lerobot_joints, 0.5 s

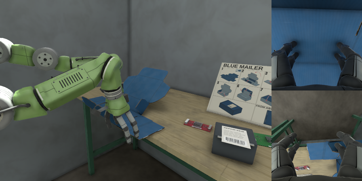R joints 9 -28 67 72 45 -122 -56, 483 -247 847, 23 2 -97, -1 100 2, 110, tips 18 -63 147, 18 63 146, -18 63 147, -18 -62 147. L joints -19 35 31 26 35 -109 -36, 627 13 817, 3 0 -100, 0 100 0, 110, tips 18 63 147, 18 -63 147, -18 -63 147, -18 63 146. Torso joints 685. Base. Camera 169 -699 1165, 62 74 -28, 77 -64 1
{"right_j1.pos": 8.9, "right_j2.pos": -28.4, "right_j3.pos": 67.3, "right_j4.pos": 72.3, "right_j5.pos": 45.1, "right_j6.pos": -121.7, "right_j7.pos": -56.4, "right_grip.pos": 87, "right_thumb_x.pos": 18.2, "right_thumb_y.pos": -63.1, "right_thumb_z.pos": 146.7, "right_index_x.pos": 18.4, "right_index_y.pos": 63.3, "right_index_z.pos": 146.3, "right_middle_x.pos": -18.4, "right_middle_y.pos": 62.8, "right_middle_z.pos": 146.8, "right_ring_x.pos": -18.4, "right_ring_y.pos": -62.4, "right_ring_z.pos": 146.9, "left_j1.pos": -18.8, "left_j2.pos": 34.9, "left_j3.pos": 30.8, "left_j4.pos": 25.7, "left_j5.pos": 34.6, "left_j6.pos": -108.9, "left_j7.pos": -36.0, "left_grip.pos": 87, "left_thumb_x.pos": 18.1, "left_thumb_y.pos": 63.2, "left_thumb_z.pos": 146.7, "left_index_x.pos": 18.4, "left_index_y.pos": -62.9, "left_index_z.pos": 146.8, "left_middle_x.pos": -18.4, "left_middle_y.pos": -62.9, "left_middle_z.pos": 146.6, "left_ring_x.pos": -18.4, "left_ring_y.pos": 63.0, "left_ring_z.pos": 146.3, "t1.pos": 684.7, "forward.pos": 0.0, "left.pos": 0.0, "turn_left.pos": 0.0}

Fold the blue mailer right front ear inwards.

{"right_j1.pos": 6.5, "right_j2.pos": -5.5, "right_j3.pos": 65.5, "right_j4.pos": 48.2, "right_j5.pos": 50.5, "right_j6.pos": -128.8, "right_j7.pos": -49.3, "right_grip.pos": 87, "right_thumb_x.pos": 18.6, "right_thumb_y.pos": -62.5, "right_thumb_z.pos": 146.7, "right_index_x.pos": 18.4, "right_index_y.pos": 62.9, "right_index_z.pos": 146.3, "right_middle_x.pos": -18.4, "right_middle_y.pos": 63.0, "right_middle_z.pos": 146.8, "right_ring_x.pos": -18.4, "right_ring_y.pos": -62.7, "right_ring_z.pos": 146.8, "left_j1.pos": -19.8, "left_j2.pos": 35.4, "left_j3.pos": 28.9, "left_j4.pos": 25.4, "left_j5.pos": 31.7, "left_j6.pos": -107.6, "left_j7.pos": -35.6, "left_grip.pos": 87, "left_thumb_x.pos": 18.2, "left_thumb_y.pos": 63.7, "left_thumb_z.pos": 146.7, "left_index_x.pos": 18.4, "left_index_y.pos": -62.2, "left_index_z.pos": 147.6, "left_middle_x.pos": -18.4, "left_middle_y.pos": -63.2, "left_middle_z.pos": 147.0, "left_ring_x.pos": -18.4, "left_ring_y.pos": 63.0, "left_ring_z.pos": 146.3, "t1.pos": 684.0, "forward.pos": -0.2, "left.pos": 0.1, "turn_left.pos": 0.0}
